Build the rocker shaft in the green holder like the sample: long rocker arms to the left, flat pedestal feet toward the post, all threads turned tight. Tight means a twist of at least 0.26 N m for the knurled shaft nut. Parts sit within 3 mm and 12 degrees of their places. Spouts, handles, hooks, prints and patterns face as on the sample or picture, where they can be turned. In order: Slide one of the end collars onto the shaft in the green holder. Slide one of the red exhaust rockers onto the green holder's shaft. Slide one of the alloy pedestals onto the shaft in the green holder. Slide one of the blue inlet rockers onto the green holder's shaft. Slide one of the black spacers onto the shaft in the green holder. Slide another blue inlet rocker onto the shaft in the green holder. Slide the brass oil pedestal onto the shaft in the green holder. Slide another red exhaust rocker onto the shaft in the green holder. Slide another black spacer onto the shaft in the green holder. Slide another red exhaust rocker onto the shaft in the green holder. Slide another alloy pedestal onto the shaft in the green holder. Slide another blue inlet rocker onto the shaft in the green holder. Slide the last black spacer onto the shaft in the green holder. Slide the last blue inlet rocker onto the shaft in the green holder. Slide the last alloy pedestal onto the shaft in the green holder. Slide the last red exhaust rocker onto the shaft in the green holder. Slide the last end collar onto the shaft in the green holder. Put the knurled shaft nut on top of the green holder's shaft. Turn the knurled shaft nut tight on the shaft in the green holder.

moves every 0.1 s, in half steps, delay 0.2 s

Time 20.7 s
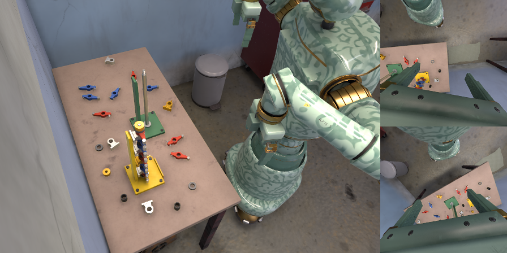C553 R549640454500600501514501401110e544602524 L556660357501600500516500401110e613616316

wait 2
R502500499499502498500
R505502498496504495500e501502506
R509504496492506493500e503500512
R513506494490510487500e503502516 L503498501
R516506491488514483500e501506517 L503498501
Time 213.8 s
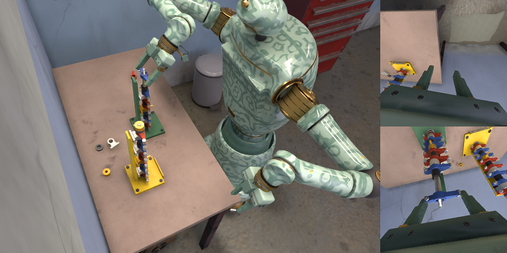C553 R468681436441575470545500411081e473640520 L552713338459591490524500403048e645679342

R503534501
R503516501
hold
hold
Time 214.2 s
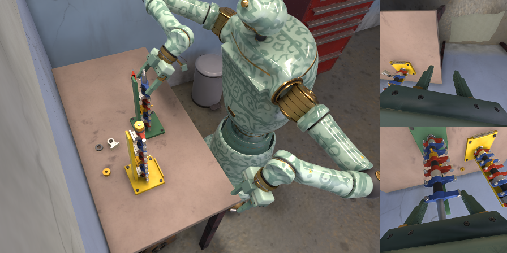C553 R468689436441575470546500411081e472645519 L552713338459591490524500403048e645679342

R501502502500500500525
hold
hold
hold
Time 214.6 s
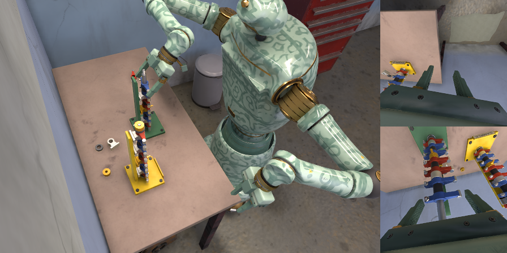C553 R468689436441575470546500411106e472645519 L552713338459591490524500403048e645679342

R514494507
R537488518
R541488543503498497500
R525492570507496490500
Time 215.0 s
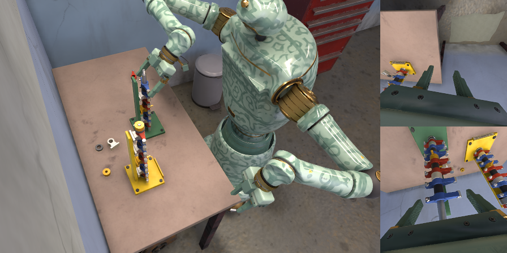C553 R473688439441575469546500411106e472643519 L552713338459591490524500403048e645679342

R494500588508494488500e511526601
R464510594509492485500
R451522595510490484500
R449528596509492485500
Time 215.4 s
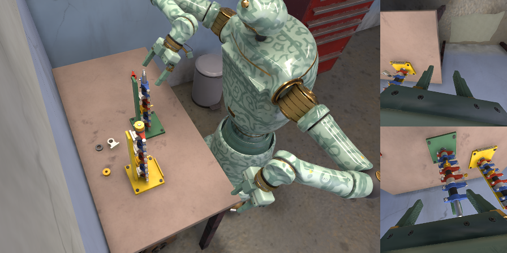C553 R470689457450582471551500414106e475647539 L552713338459591490524500403048e645680342

R456532597508494488500
R463536598507494492500
R472538598506494493500
R479538600506494493500
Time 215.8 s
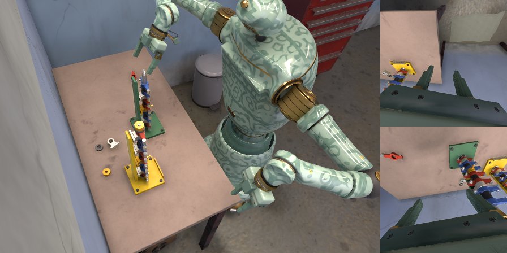C553 R461696478459587473556500417106e485659562 L552713338459591490524500403048e645680342

R489538602506494495500
R501540603505494496500
R511540601505496496500
R519540599504496498500
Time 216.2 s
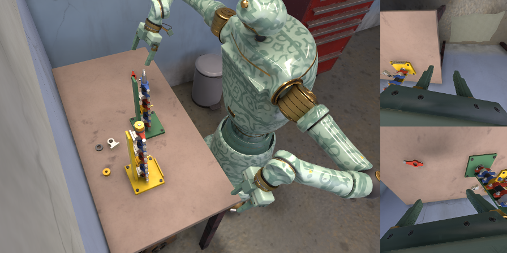C553 R460705500464590474559500419106e504665579 L552713338459591490524500403048e645680342

R522538587504496498500
R520530568
R513518543502498499500e550512517
R506508519e520508504
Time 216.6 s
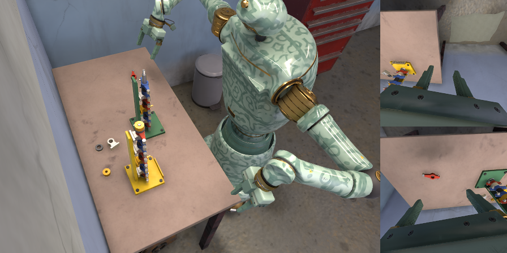C553 R464712516466590474561500421106e524666589 L552713338459591490524500403048e645680342

hold
R500500500
hold
R500492500e503472501 L497480497498500505500e507462501
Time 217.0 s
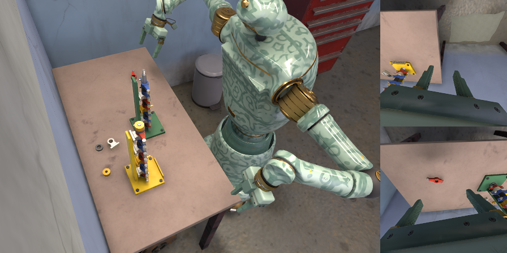C553 R464713518466591474562501421106e527667589 L552713338459591490524500403048e645679342

R501478502498500501500e506422499 L472420486490500522500e515412500
R503464501e505386498 L462384484486500528500e513384500
R503460501e498378492 L477408493493500519500e511378504
R502472499e494390487 L499474503502500499500e507388506
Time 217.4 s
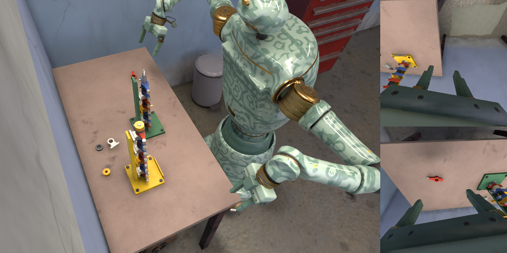C553 R465707518466590474562500421106e528653589 L547697335447584484524497403048e647664342

R499490498e494412481 L523550512511500480500e494400505
Re494448483 L534580517513500474500e487436501
R499502498 L526554513508500483500e492468502
R502498499500500500500
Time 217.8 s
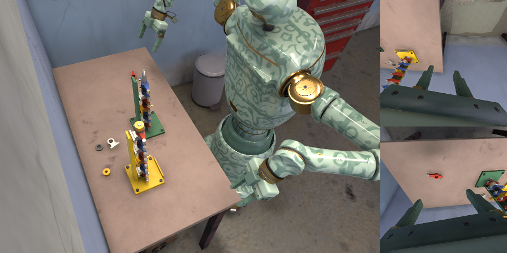C553 R464705518466590474562501421106e527635586 L550704337457589489524500403048e646645342

hold
hold
B503493509
B509482525
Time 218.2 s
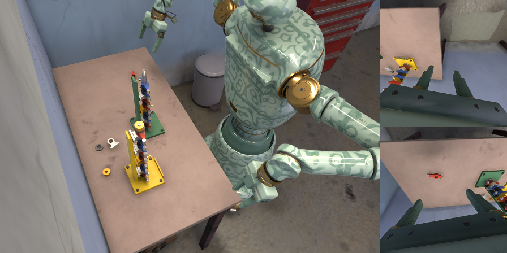C553 R464705518466590474562501421106e527635586 L552705338458590490524500403048e646643343

B515469542
B520459554
B523454561
B523455561
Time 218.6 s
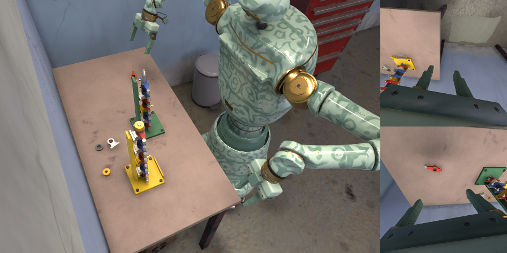C553 R450705510469590471570501429106e504635586 L556705341460590485535500406048e649643357

B520460554
B515470542
B508482525
R504496500500500500500
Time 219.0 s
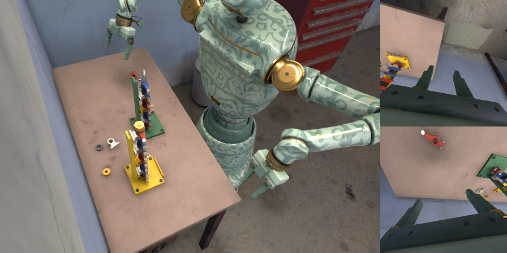C553 R429705497475591466581500441106e471635580 L562705348463590479549500413048e652643377

hold
hold
hold
hold
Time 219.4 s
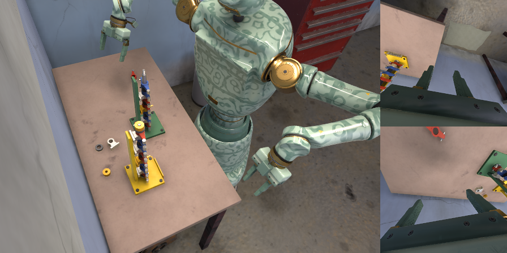C553 R428705496475591466581500442106e468635579 L563705348463590478551500414048e652643379

R500498500
hold
hold
hold
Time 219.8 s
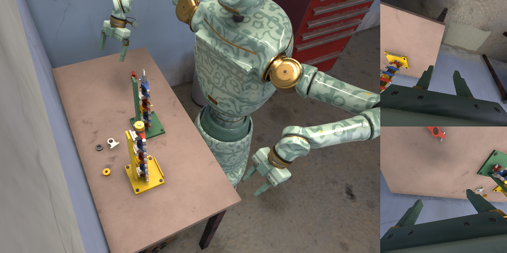C553 R428705496475591466581500442106e468635579 L563705348463590478551500414048e652643379

R502508479498490501460
R503516454496480502460
R505526434495472502460
R507530424494466505468
R507532420491462504500
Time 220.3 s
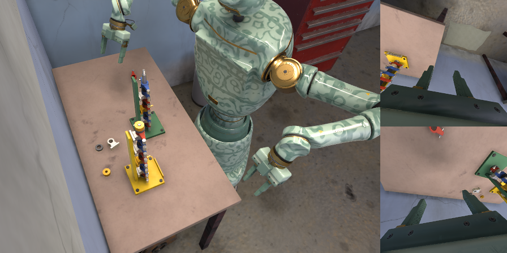C553 R429708487479590461588500453064e461643576 L563705348463590478551500414048e652643379

R506530418491462504500
R506530416490464502500
R507532415490464502500
R508532417490462502500
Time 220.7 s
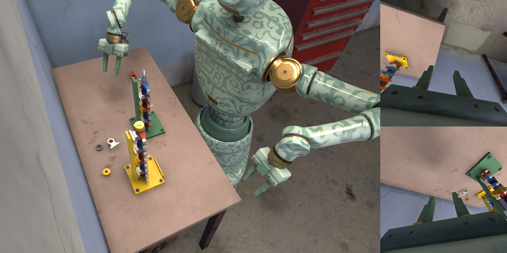C553 R430716469490586451598500480041e451664567 L563705348463590478551500414048e652643379

R506532418492462502500
R506532418491464500500
R506530418491464500500
R506530418491464500500
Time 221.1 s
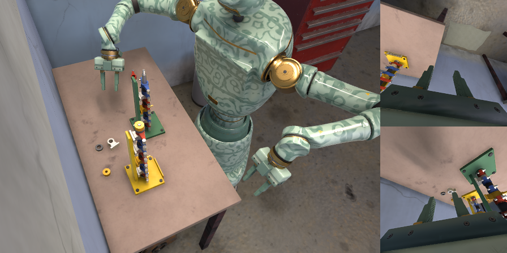C553 R432723451505583444600500508041e445683552 L563705348463590478551500414048e652643379

R506530418491464500500
R506532418490462498500
R506532418490462498500
R506532418492464497500
